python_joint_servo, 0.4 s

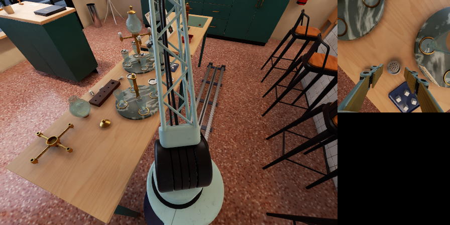R joints 61 48 91 0 41 -105, 449 -743 68, 0 0 -100, 70 -72 0, 76. Torso joints 54. Base. Camera 8 140 727, 24 -58 -78, -93 -38 0
arm.servo_j([1.058, 0.838, 1.593, 0.000, 0.712, -1.832])
arm.gripper.move(0.076)
torso.move(0.054)
base.move(0.000, 0.000, 0.000)

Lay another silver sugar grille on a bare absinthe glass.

arm.servo_j([1.058, 0.872, 1.600, 0.000, 0.670, -1.831])
